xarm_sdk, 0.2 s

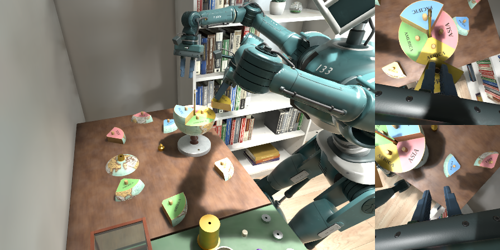R 511 -245 249, 9 20 -98, 94 -35 1, 26. L 390 -102 224, 45 -7 -89, -16 -99 0, 11. Base. Camera 481 727 616, 2 -85 -53, -100 -3 -1
right.set_servo_cartesian([510.8, -244.8, 248.8, 179.2, -12.4, 69.5])
right.set_gripper_position(200)
left.set_servo_cartesian([389.8, -102.0, 223.7, -179.9, -27.0, -9.3])
left.set_gripper_position(84)
base.move(0.0, 0.0, 0.0)

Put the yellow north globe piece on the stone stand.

right.set_servo_cartesian([508.6, -273.8, 252.4, 179.2, -15.0, 45.2])
left.set_servo_cartesian([426.0, -101.2, 220.2, -180.3, -27.6, -9.6])
left.set_gripper_position(0)
base.move(-0.1, -0.1, 0.0)
